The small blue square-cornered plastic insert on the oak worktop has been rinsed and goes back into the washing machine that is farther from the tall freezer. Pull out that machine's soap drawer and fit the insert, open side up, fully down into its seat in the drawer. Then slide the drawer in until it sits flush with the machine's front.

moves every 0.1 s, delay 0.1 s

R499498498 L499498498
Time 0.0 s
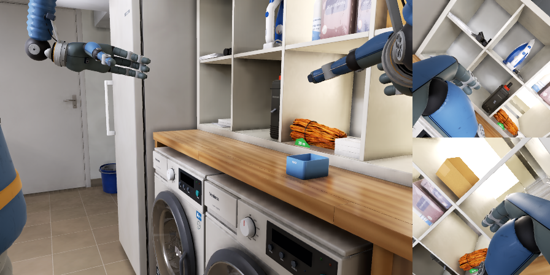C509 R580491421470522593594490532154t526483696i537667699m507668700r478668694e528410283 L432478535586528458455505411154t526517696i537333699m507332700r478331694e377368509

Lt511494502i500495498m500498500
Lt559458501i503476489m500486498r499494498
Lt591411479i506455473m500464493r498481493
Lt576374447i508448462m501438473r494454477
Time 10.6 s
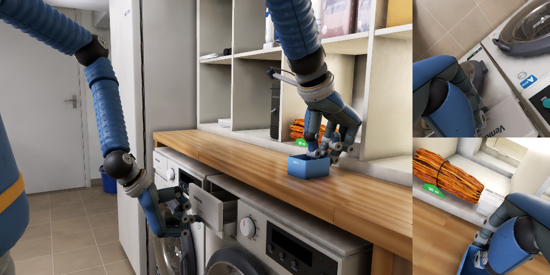C509 R582550470492598516590500544000t526561697i541585699m511587699r481565603e503423366 L491603496592521534520402506000t537429629i530411702m510430620r482436607e402468517

R497482498r500501495 L451497474500500501500i510545480
R497480499r500501496 L454496475500500501500i509541482
R497480499r500501496e502507499 L459495478501500501500i509541482e492506501
R497480499r500501496 L465495481501500501500i509541481
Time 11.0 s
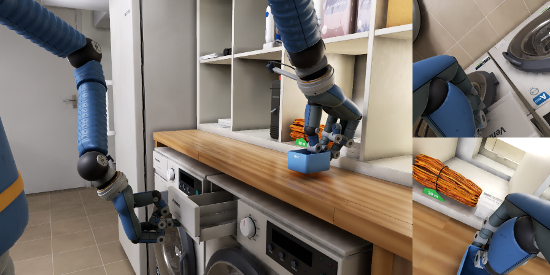C509 R582545469492598516590500544000t527562697i542584699m510586699r481566596e503420365 L474604487591524534523403507000t537429629i531417700m510430620r482436607e396471519

R497481499r500501496 L473494485i509540481
R496485498 L478495488
R497489498i498492497r500502498 L484497492i509540481
L490500495
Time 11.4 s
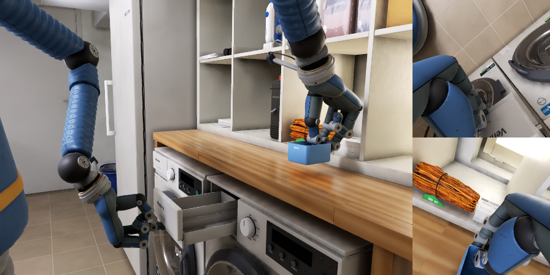C509 R582539470493598516590500544000t527562697i542584699m510586699r481567591e502415365 L463605482590526534525403507000t537429629i531420699m510430620r482436607e394474519

L495505497i509538481
R498498499 L496509498i508536482
L496507498i508534482
hold
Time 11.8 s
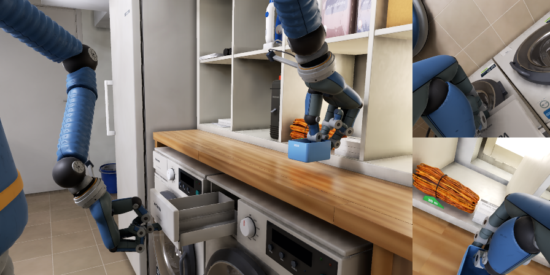C509 R581538469492598516590500544000t526561697i541584699m510586699r481569590e502415365 L462608481591525534524403507000t537431629i533429696m510430620r482436607e394477518

hold
hold
Lt500498499i506524485
Li506523486
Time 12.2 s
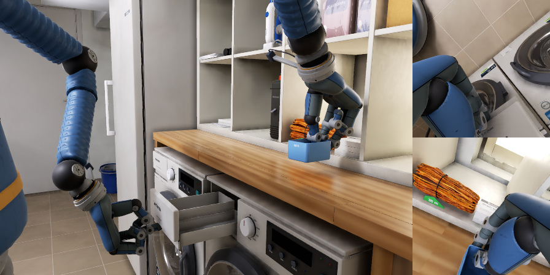C509 R581539470492598516590500544000t526561697i541584699m510586699r481569590e503416365 L462609481591525534524403507000t537432629i533433694m510430620r482436607e394478518

Lt500498500i505521488
R497496497 Lt500499500i505519489
R496495496 Lt500499499i504518491
Li504517492
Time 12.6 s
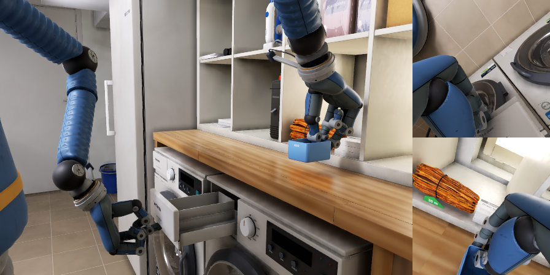C509 R581538470492598516590500544000t526561697i541584699m510586699r481569590e503415365 L462609481591525534524403507000t537431629i534434694m510430620r482436607e394478518

R497496498m500495498 Li504516492
Lt500498499i503515492
Li503514492
L497499499i502510495
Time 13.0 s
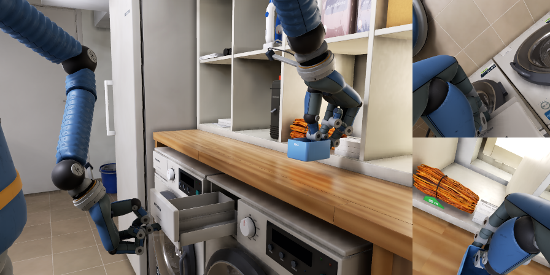C509 R581538469492598516590500544000t526562697i541584699m511587699r481569590e502414365 L461609481591525534524403506000t537432630i533433695m510430620r482436607e394478518

R497498498 Lt500498499i501508497
R489497498 Li501506498
R479497500 Li501506498
R464497502
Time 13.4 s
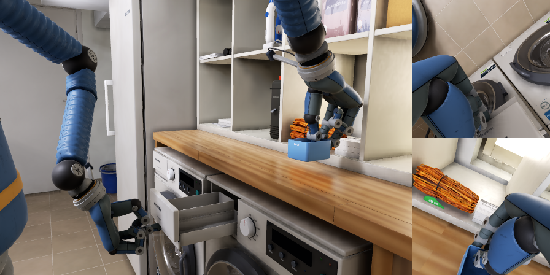C509 R581538469492598516590500544000t526562697i541584699m511587699r481569590e502414365 L461609481591525534524403506000t537431629i533431696m510430620r482436607e394478518

R451497503500501499500e472479522 Li500498500
R440498503e465476526 Lt500498500i499496501
R436498503e460478527 Lt500498499i498493503
R440499502e473485517 Li499494503
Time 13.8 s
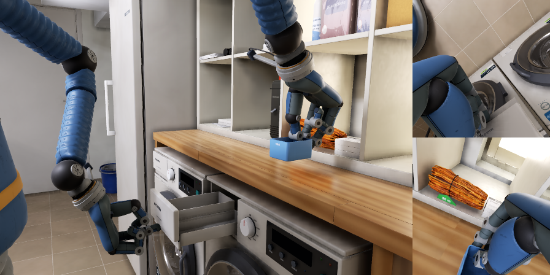C509 R566537470493598517590499543000t526562697i541584699m511587699r481569590e491403373 L461609481591525534524403506000t537430629i533429696m510430620r482436607e393478518

R449500501e491491503
R456501500499501501500e509495491
R443503509e510497491
R439505506e511497490 L500498499
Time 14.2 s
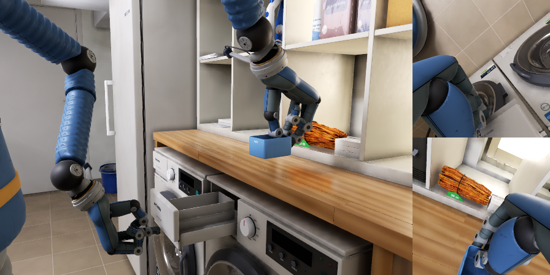C509 R550536470494598517591498542000t526562697i541584699m511587699r481569590e479394379 L461609481591525534524403506000t537429629i532423699m510430620r482436607e394478518

R441496503500500500500e518495485
R432501502500500501500e525502483
R437505502e530513484
R441513502500500502500e534527486
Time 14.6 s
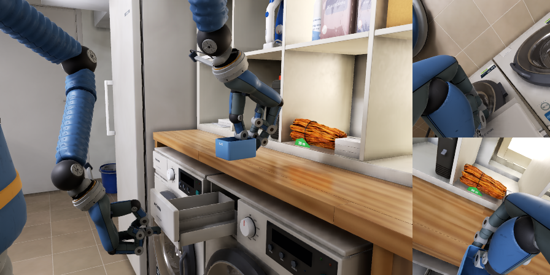C509 R528538473495598517591497541000t526562697i541584699m511587699r481569590e480391376 L461609481591525534524403506000t537430629i532423699m510430620r482436607e394478518

R448524503e536543490 L500498499
R457533504501501502500e537558492
R468541505e535569493
R478546505e532576492
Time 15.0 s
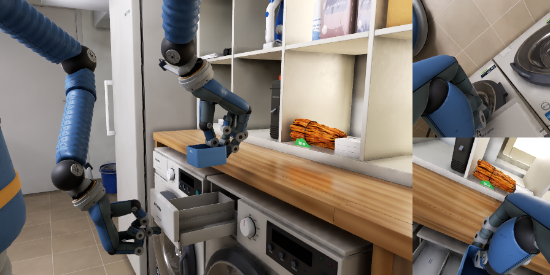C509 R509545475496599517592497540000t526562697i541584699m511587699r481569590e490401372 L461609481591525534524403506000t537430629i532423699m510430620r482436607e394478518

R488548504e526578492
R493549503e519575492
R497549502e508566497 Le500500500
R497549502e500560501
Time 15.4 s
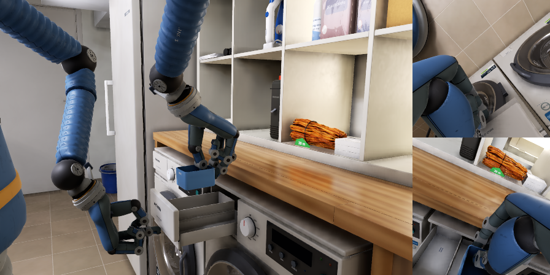C509 R503562477495599517592498540000t526562697i541584699m511587699r481569590e499426370 L461609481591525534524403506000t537430629i532423699m510430620r482436607e394477518

R497543503502501500500e498557499
R497535502e498552497
R499525500e497538498
hold
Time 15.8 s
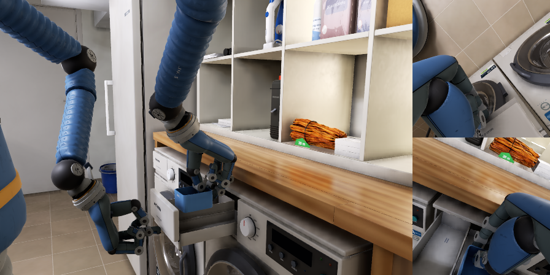C509 R501578479494598517592499539000t526562697i541584699m511587699r481569590e499444370 L461609481591525534524403506000t537430629i532423699m510430620r482436607e394478518

hold
R501498498
hold
hold
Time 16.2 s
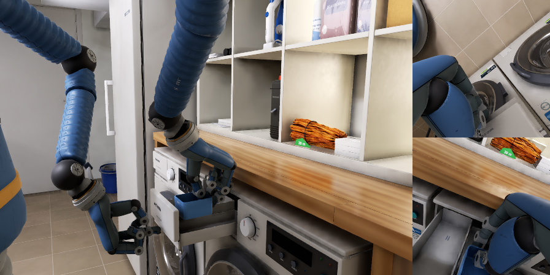C509 R501582479495598518592498539000t526562697i541584699m511587699r481569590e499448370 L461609481591525534524403506000t537430629i532423699m510430620r482436607e394478518

hold
hold
R501499499
hold
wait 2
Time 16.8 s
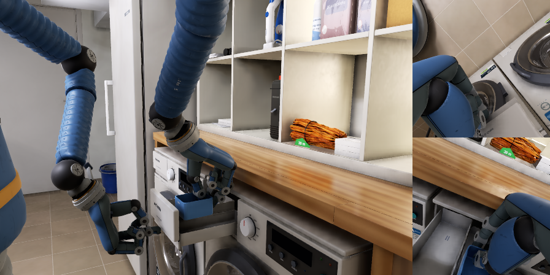C509 R502582479495598518592498539000t526562697i541584699m511587699r481569590e499449370 L461609481591525534524403506000t537430629i532423699m510430620r482436607e394478518

R499504497
R499511496500501501500
R498518496
R498520497
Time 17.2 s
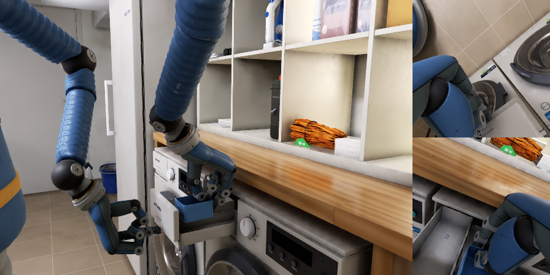C509 R502585479494598518592498539000t526562697i541584699m511587699r481569590e499450370 L461609481591525534524403506000t537430629i532423699m510430620r482436607e394478518

R498520498
R499520498500500499500
R499519499
R500517499
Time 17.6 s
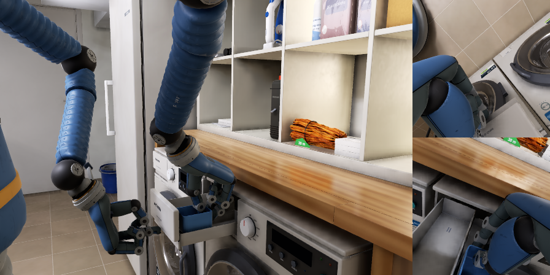C509 R502593478494598517592499538000t526562697i541584699m511587699r481569590e496456370 L461609481591525534524403506000t537430629i532423699m510430620r482436607e394478518

R500513499e494522499
R500509498e497521496
R499505497
R500501498
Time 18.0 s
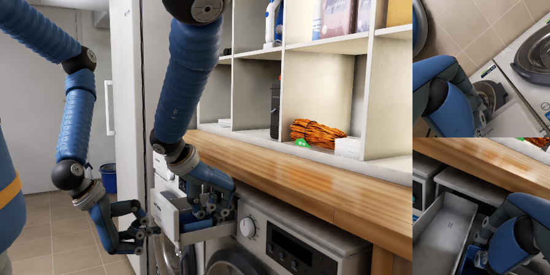C509 R502598478494598517592499538000t526562697i541584699m511587699r481569590e495462370 L461609481591525534524403506000t537430629i532423699m510430620r482436607e394478518

hold
hold
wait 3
R498498498
hold
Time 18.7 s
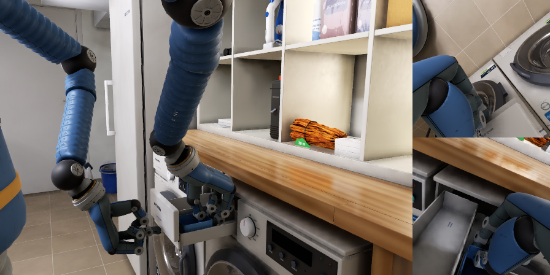C509 R502599478494598518592498538000t526562697i541584699m511587699r481569590e495464370 L461609481591525534524403506000t537430629i532423699m510430620r482436607e394478518

hold
R500498499
hold
hold
Rt501507498i499497499m500497499
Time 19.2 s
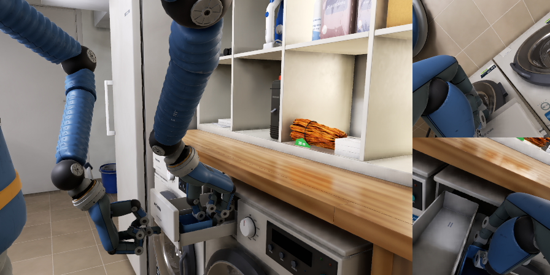C509 R501599479495598517592498538000t526562697i541584699m511587699r481569590e495464370 L461609481591525534524403506000t537430629i532423699m510430620r482436607e394478518

Rt500499500i500499500m500499500
Rt500499500i500501500m500501500
Rt500498500i500503500m500503500
Rt500497500i500505500m500504500
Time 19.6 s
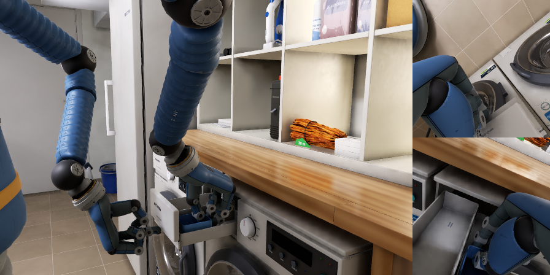C509 R501599479494598518592498538001t526559698i542585700m511588699r481569590e495464370 L461609481591525534524403506000t537430629i532423699m510430620r482436607e394478518

Rt500492500i500511500m500509500r500498504
Rt500492500i500512500m500510500r500497509
Rr500496510
Rr500499509
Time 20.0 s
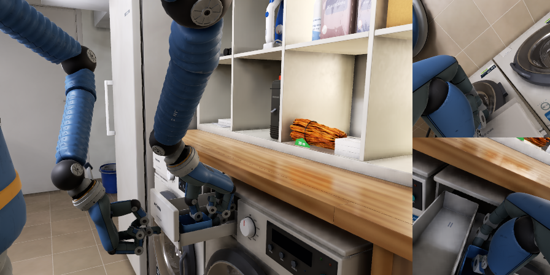C509 R501599479495598517592498538020t526552698i541598699m511598699r481566597e495464370 L461609481591525534524403506000t537430629i532423699m510430620r482436607e394478518

Rr500499506
R499493498r500500504
R499485498
R500474499r500500502
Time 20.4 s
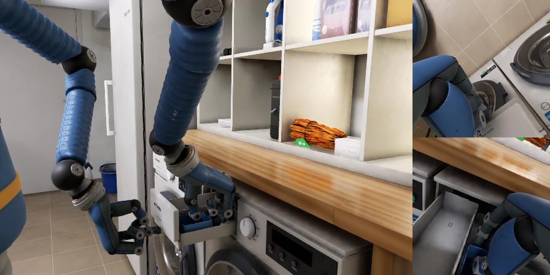C509 R501598478494598518592498538023t526550698i541600699m511600699r481565605e495463370 L461609481591525534524403506000t537430629i532423699m510430620r482436607e394478518

R500466499r500500501
R500460497
R500457494
R502456486t500490500i500509500m500509500e517469488
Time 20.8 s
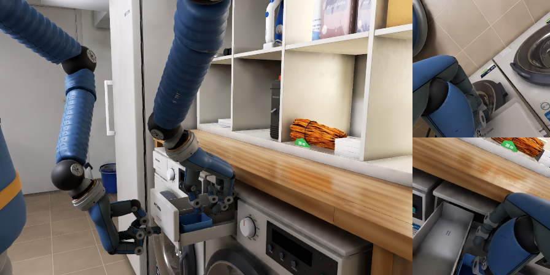C509 R501586478495598518592498538023t526550698i541600699m511600699r481565606e498455369 L461609481591525534524403506000t537430629i532423699m510430620r482436607e394478518

R504456477t500484500i500516500m500516500
R506457467i500513500
R508459460
R508461456
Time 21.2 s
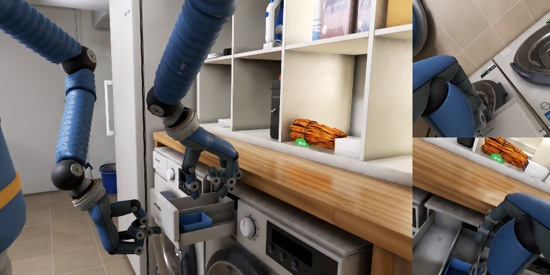C509 R503571470496598519592497538053t526536698i541614699m511615699r481565606e506442363 L461609481591525534524403506000t537430629i532423699m510430620r482436607e394478518

R507463457
R506468462e518471471
R505475471e513478477
R503484481e507489487
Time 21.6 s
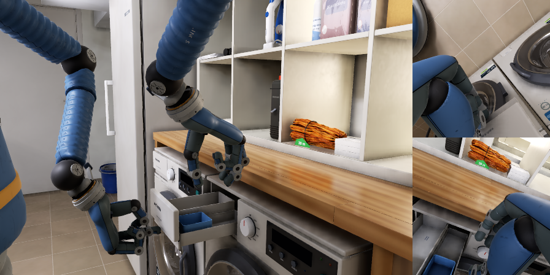C509 R505559456495598519592497538055t526534698i541615699m511616699r481565606e514429351 L461609481591525534524403506000t537430629i532423699m510430620r482436607e393478518

R502492490
hold
hold
hold
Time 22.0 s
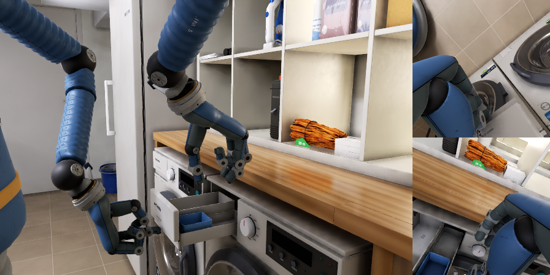C509 R506556453495598518592498538055t526534698i541615699m511616699r481565606e516425347 L461609481591525534524403506000t537430629i532423699m510430620r482436607e393478518

hold
L503496500
L507493503
L514493506
L519495509
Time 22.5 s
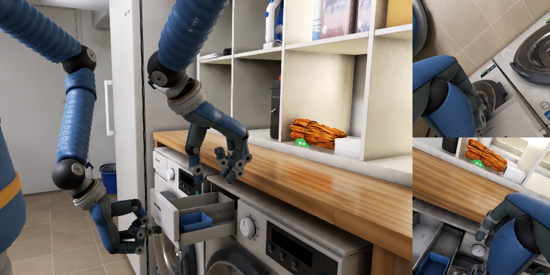C509 R506556453494598518592498538055t526534698i541615699m511616699r481565606e516425347 L462608481591525534524403506000t537430629i532423699m510430620r482436607e394477518

L527497513
L532497516
L538496518
L542494520
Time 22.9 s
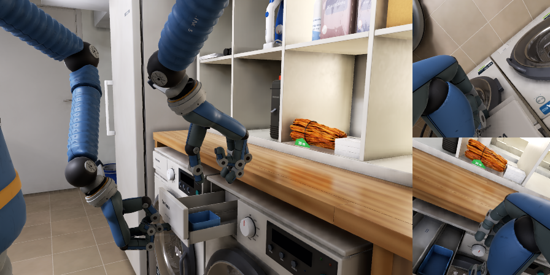C509 R506556453495598517592498538055t526534698i541615699m511616699r481565606e516425347 L470608486591525534524403506000t537429629i532422699m510430620r482436607e396474518

L544494522i500502499
L544495522e523486494
L543496521e523489492
L540497519
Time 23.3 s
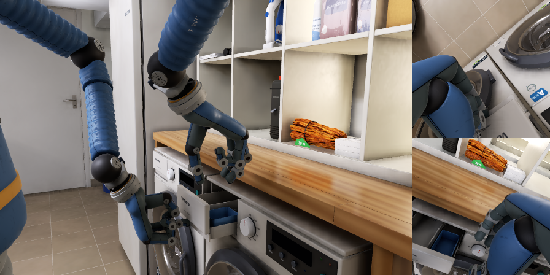C509 R506556453495598517592498538055t526534698i541615699m511616699r481565606e516425347 L485607493591525534524403506000t537430629i531421699m510430620r482436607e402470517

L535496517
L530497514
L525496512
L522497510
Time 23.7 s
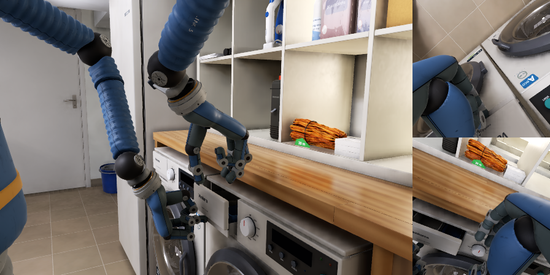C509 R506556453495598517592498538055t526534698i541615699m511616699r481565606e516425347 L498607500591525534524403506000t537430629i531421699m510430620r482436607e408468514

L517496507
L514497506
L510497504i500503499
L507498503i500502499
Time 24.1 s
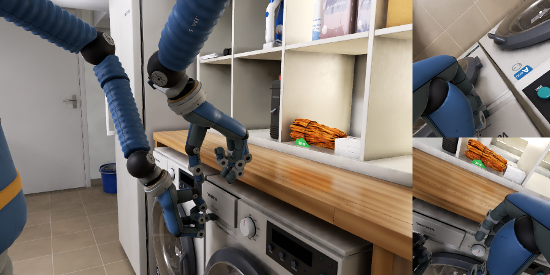C509 R506556453495598517592498538055t526534698i541615699m511616699r481565606e516425347 L506607503591525534524403506000t537430629i532423698m510430620r482436607e411467513

Li500502499
L506498503
Li500501500
hold
